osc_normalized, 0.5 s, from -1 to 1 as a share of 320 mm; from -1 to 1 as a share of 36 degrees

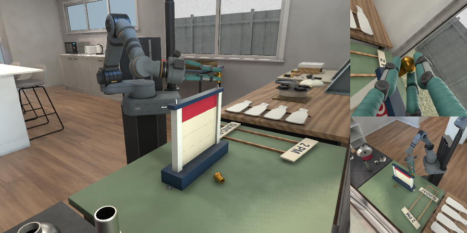R 370 303 343, 0 99 -15, 0 15 99, 27. Base. Camera 1276 29 489, -94 11 -32, 12 99 -2

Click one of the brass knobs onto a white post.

[-0.005, 0.003, -0.042, -0.001, -0.013, 0.008, 0.98, 0.000, 0.000, 0.000]
